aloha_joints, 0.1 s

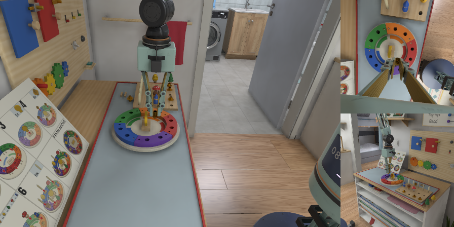R joints 24 47 115 -3 18 -110, 664 -283 132, -1 -2 -100, -100 0 1, 14. Torso joints 160. Base. Camera 669 435 557, -7 -85 -52, -100 5 6
[0.411, 0.812, 2.006, -0.059, 0.322, -1.927, 0.08, 0.160, 0.000, 0.000, 0.000]

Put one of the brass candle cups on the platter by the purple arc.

[0.344, 0.814, 2.010, 0.000, 0.321, -1.917, 0.04, 0.160, 0.000, 0.000, 0.000]
